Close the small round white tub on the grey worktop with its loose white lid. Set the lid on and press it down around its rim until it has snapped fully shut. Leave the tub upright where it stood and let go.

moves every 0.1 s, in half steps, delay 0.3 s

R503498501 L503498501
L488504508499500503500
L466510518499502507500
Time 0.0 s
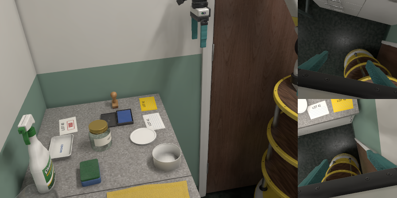C530 R549603549500600500484500599110e637533562 L611609418500600500484500599110e687524460

L444518530501504511500
L422526541500504515500
L410532544499504516500
L407532547499504518500
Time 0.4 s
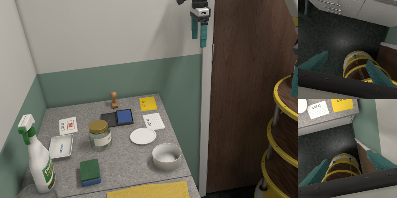C530 R549603549500600500484500599110e637533562 L605611421497600500485500599110e686524459

L405530548500504520500
L407528547499504518500
L405530546498504519500
L405530546498506521500
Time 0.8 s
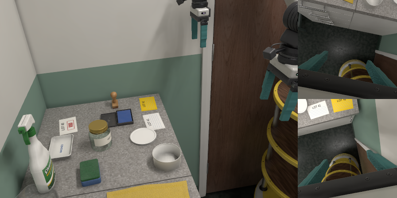C530 R549603549500600500484500599110e637533562 L585618431485599500488498599110e677525457

L407530547500506520500
L407530547500504520500
L405530546498504519500
L405528546498504519500
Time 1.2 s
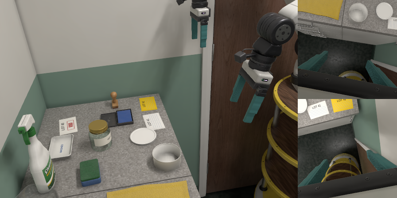C530 R549603549500600500484500599110e637533562 L564625441472596500492497600110e666529456

L405528548500504520500
L407530547500504520500
L408532545498506521500
L408534545498506521500
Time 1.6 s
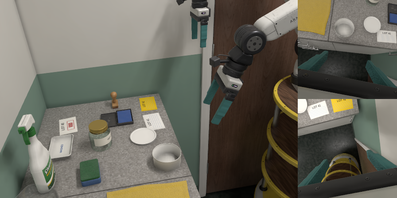C530 R549603549500600500484500599110e637533562 L542632452460592501496497600110e653534457

L412538543499504518500
L414544542499502516500
L416548541500502513500
L417552540499502512500
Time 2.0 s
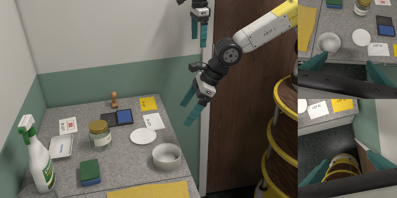C530 R549603549500600500484500599110e637532562 L521640462448585503500497600110e639542459

L422556536499502512500
L425558537501502511500
L437550531500502509500
L455536521499502507500
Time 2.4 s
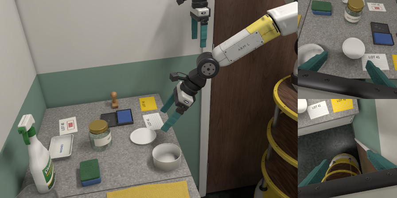C530 R549603549500600500484500599110e637532562 L502652472441581503502497600110e623555465

L476518511
L493506503
L500498500
hold
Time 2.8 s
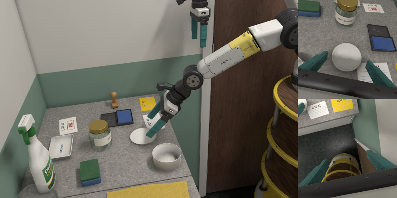C530 R549603549500600500484500599110e637532562 L490662478437578504504497600110e612568470

R502500499
hold
hold
L504496498
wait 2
L501502502
L492518502
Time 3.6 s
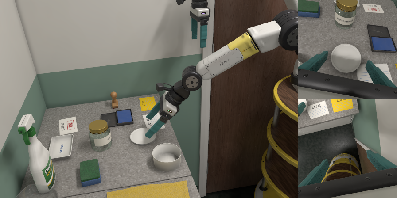C530 R549603549500600500484500599110e637532562 L489662478437577504504498600110e612569470

L483536501498500501500
L478540501
L479532503
L485524500501500502500
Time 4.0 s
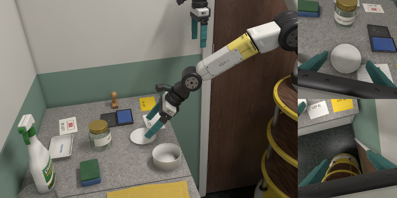C530 R549603549500600500484500599110e637532562 L488664478437577504504498600110e610571471

L487518500
hold
L500502500
hold
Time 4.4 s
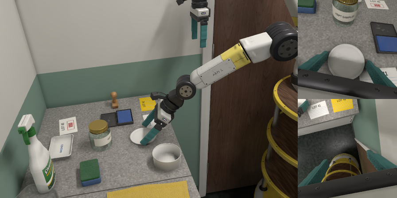C530 R549603549500600500484500599110e637532562 L483672479436577504504498600110e606580472

hold
L503498501500500500497
hold
hold
hold
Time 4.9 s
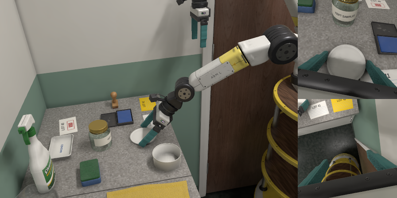C530 R549603549500600500484500599110e637532562 L482673479436577504504498600110e605582472

hold
hold
L507474492500500500490
L511448486500500500490
L516430477500500500490
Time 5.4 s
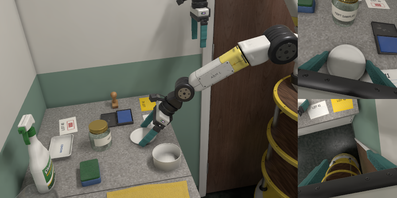C530 R549603549500600500484500599110e637532562 L482673479436577504504498600108e605582472

L521424468
L531438453500498500500
L539458438500496500500
L550480422498496501500
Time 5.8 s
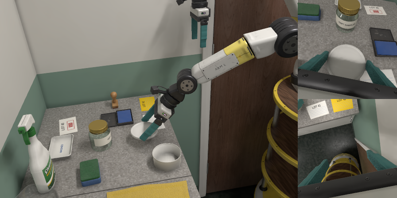C530 R549603549500600500484500599110e637532562 L484662475436577503503498600107e609575470

L556494412497496499500
L557500410497494499500
L553500414498494501500
L543500432500496500500
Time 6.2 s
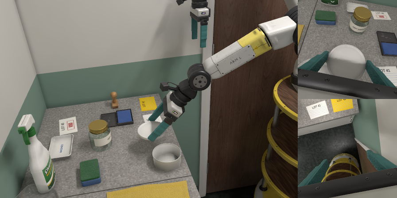C530 R549603549500600500484500599110e637532562 L494654460436577501501499600107e617564461

L532500454499496498500
L518500476
hold
hold
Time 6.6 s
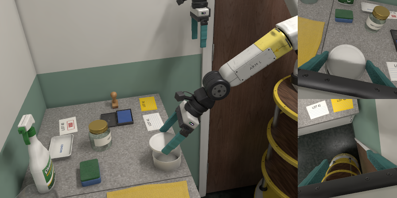C530 R549603549500600500484500599110e637533562 L504654442436577498497500600107e624559451

hold
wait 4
L496506500501500493500
L492514497500500487500
L495518498501500484500
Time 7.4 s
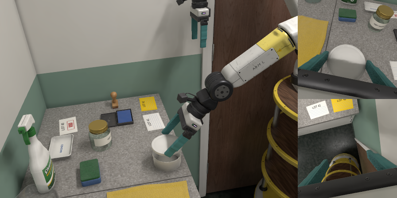C530 R549603549500600500484500599110e637532562 L505655441436577497496501600107e625558450

L498518501501500484500
L500516500499500489500
L501514502
L507506501
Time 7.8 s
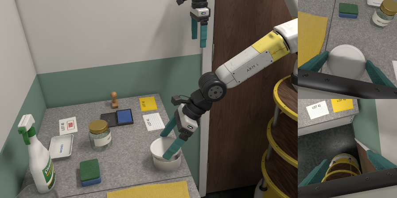C530 R549603549500600500484500599110e637532562 L504658440443582498496500600107e622562450

L512502501501500502500
L511502499502500508500
L506504499500500513500
L504504500499500516500
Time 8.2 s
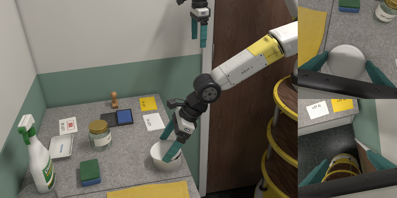C530 R549603549500600500484500599110e637532562 L504661440447585497496501600107e620565451

L505504502499500516500
L504510500501500511500
L504512498500500504500
L504512500
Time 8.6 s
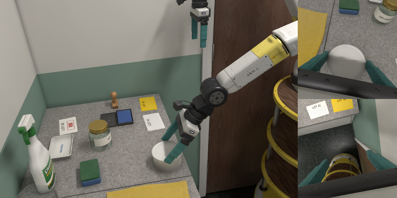C530 R549603549500600500484500599110e637532562 L505662440440580497496500600107e622562450

hold
hold
L503504501
L501500502499500498510
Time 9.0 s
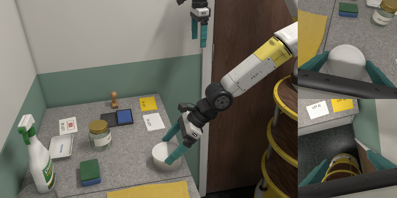C530 R549603549500600500484500599110e637533562 L505663440435576497496500600107e622562449

L501498502
L503496503
L510482502
L518468501500500500467
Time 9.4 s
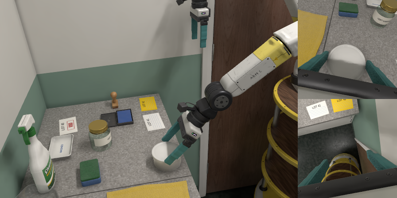C530 R549603549500600500484500599110e637533562 L505663441436577497496501600107e622562450

L531476501
L538492502503500501500
L528498503
L511498499500500500500
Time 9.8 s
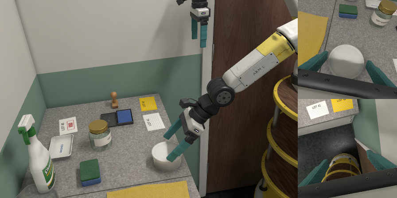C530 R549603549500600500484500599110e637532562 L507659441436577497496501600110e624559450

hold
L501498502500500500495
hold
L503500501
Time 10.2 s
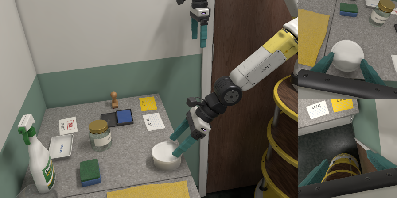C530 R549603549500600500484500599110e637533562 L512659441436576498496500600077e628555449

L502508499
L502518499
L503526501
L505532502
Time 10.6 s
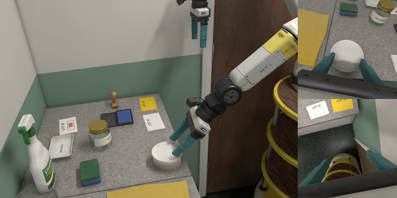C530 R549603549500600500484500599110e637533562 L512659441436576498496500600072e628555449

L505534502
L505530502
L504510500
L500490500
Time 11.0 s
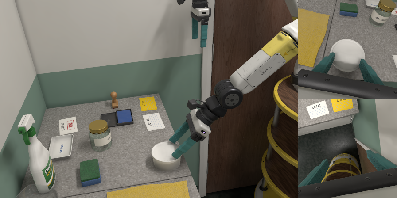C530 R550602549500600500484500599110e637533562 L512661441434575497496500600072e627557449

L476482500
L447480500
L437492498
L442502498
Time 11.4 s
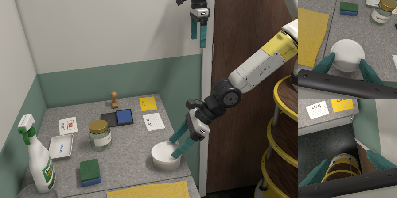C530 R549603549500600500484500599110e637533562 L510660441435576498496500600072e627557449

L464512499
L489518501
L503524501
L507532501
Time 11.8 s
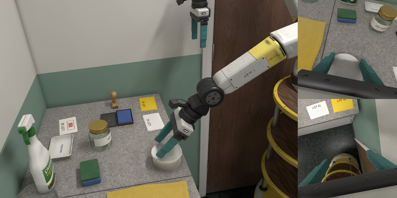C530 R549603549500600500484500599110e637532562 L497659440436577498496500600072e620565450

L507534501
hold
hold
hold
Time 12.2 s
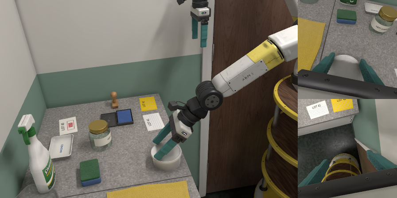C530 R550602549500600500484500599110e637532562 L496661440434575497496500600072e618567450

L507510501
L512486501499500494538
L525458502
L544430504
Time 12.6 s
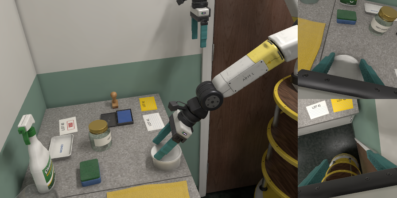C530 R549603549500600500484500599110e637533562 L496661440434575497496500600072e618567449

L566428505
L574438503
L563454502
L543470502
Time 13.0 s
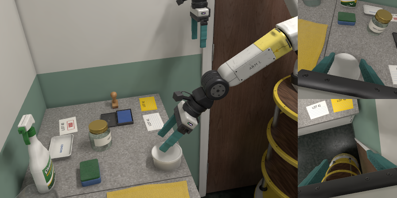C530 R549603549500600500484500599110e637532562 L503651441435576497496501600072e624559450

L522484501
hold
hold
hold
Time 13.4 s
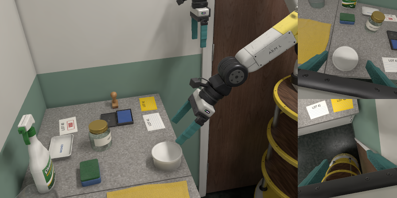C530 R549603549500600500484500599110e637533562 L515642441435576497496501600110e636547451

L485516500500500500478
L467536500
L455552499
L453558498501500502500
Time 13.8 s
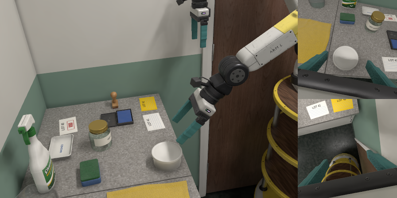C530 R549603549500600500484500599110e637533562 L515642441436577497496500600110e636547451

L469552499
L489542501
L498530501
L503524501
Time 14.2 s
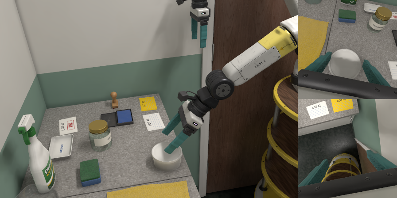C530 R549603549500600500484500599110e637532562 L505655441436577498496500600088e626557450

L504522500
L504526500
L504534500
L504542500
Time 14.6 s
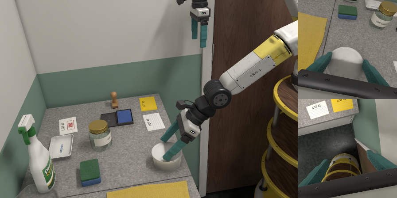C530 R549603549500600500484500599110e637532562 L504661441435576497496500600088e623561449

L506544499
hold
hold
hold
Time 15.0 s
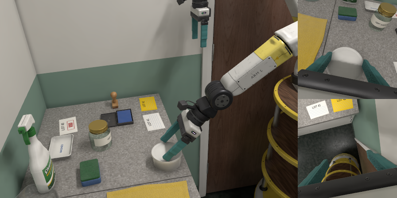C530 R550603549500600500484500599110e637533562 L504661441433574497496500600088e622562449

L507524501
L509502500501500493522
L513470500
L522438501
L537422503
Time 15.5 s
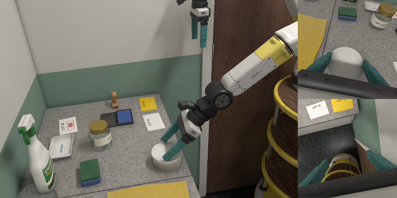C530 R549603549500600500484500599110e636533562 L503661441434575497496500600088e622562449

L550428503
L543446502
L529464502
L516482501
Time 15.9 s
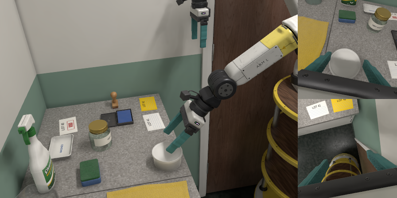C530 R549603549500600500484500599110e637532562 L508650441435576498496500600103e629554450

hold
hold
hold
L494522501
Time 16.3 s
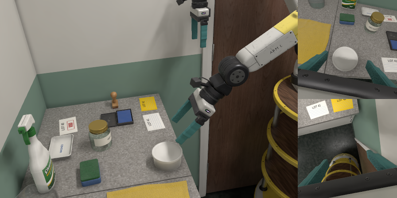C530 R549603549500600500484500599110e637533562 L515641441435576498496500600110e636547450

L482546499
L475562498
L473566499
L478556499499500498500
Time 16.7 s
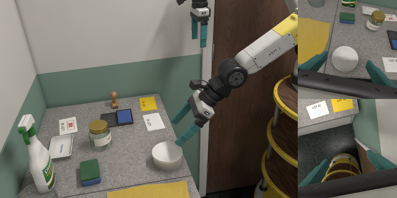C530 R549603549500600500484500599110e637533562 L514645441436577498496500600110e635548450

L481542498
L484528499
L487520500
L493510499
